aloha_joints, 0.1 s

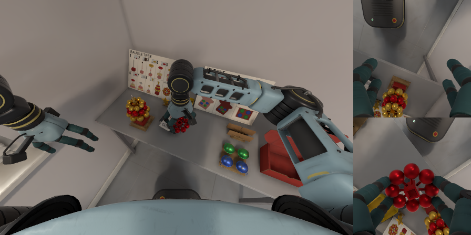R joints 79 21 -77 107 82 -101 -33, 394 -10 290, 1 0 -100, -46 89 0, 61, tips 18 -39 131, 19 38 131, -19 39 131, -19 -39 131. L joints 88 104 -71 144 105 -100 -47, 275 331 345, -1 -1 -100, -3 100 -1, 103, tips 19 60 131, 19 -60 131, -19 -59 131, -19 59 131. Torso joints 770. Base. Head 0 54. Camera 126 2 701, 58 0 -81, 0 -100 0
[1.543, 1.807, -1.245, 2.512, 1.827, -1.737, -0.814, 0.93, 0.019, 0.060, 0.131, 0.019, -0.060, 0.131, -0.019, -0.059, 0.131, -0.019, 0.059, 0.131, 1.383, 0.360, -1.351, 1.865, 1.437, -1.765, -0.579, 0.55, 0.018, -0.039, 0.131, 0.019, 0.038, 0.131, -0.019, 0.039, 0.131, -0.019, -0.039, 0.131, 0.770, 0.000, 0.000, 0.000, -0.001, 0.948]

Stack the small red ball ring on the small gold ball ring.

[1.543, 1.806, -1.245, 2.512, 1.827, -1.737, -0.812, 0.93, 0.019, 0.060, 0.131, 0.019, -0.060, 0.131, -0.019, -0.059, 0.131, -0.019, 0.059, 0.131, 1.444, 0.293, -1.357, 1.826, 1.495, -1.768, -0.538, 0.42, 0.018, -0.032, 0.131, 0.019, 0.024, 0.130, -0.019, 0.026, 0.130, -0.019, -0.024, 0.130, 0.771, 0.000, 0.000, 0.001, -0.002, 0.948]
